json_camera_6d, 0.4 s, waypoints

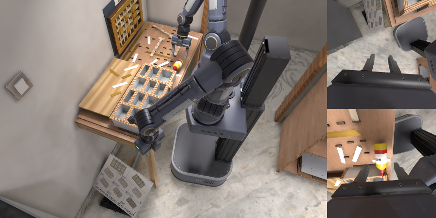R 97 -333 1363, -11 79 60, 93 30 -22, 72. L -49 166 888, 2 56 83, 72 -58 37, 40. Base. Camera 1879, -2 -56 -83
{"right": {"position": [0.097, -0.333, 1.363], "rotation": [0.354, -0.534, 0.768, 0.929, 0.298, -0.221], "gripper": 0.072}, "left": {"position": [-0.049, 0.166, 0.888], "rotation": [-0.689, -0.594, 0.415, 0.724, -0.579, 0.373], "gripper": 0.040}, "base": [0.000, 0.000, 0.000]}

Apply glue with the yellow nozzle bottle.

{"right": {"position": [0.088, -0.272, 1.410], "rotation": [0.374, -0.563, 0.737, 0.922, 0.311, -0.230], "gripper": 0.072}, "left": {"position": [-0.049, 0.166, 0.888], "rotation": [-0.689, -0.594, 0.416, 0.724, -0.580, 0.373], "gripper": 0.040}, "base": [0.000, 0.000, 0.000]}
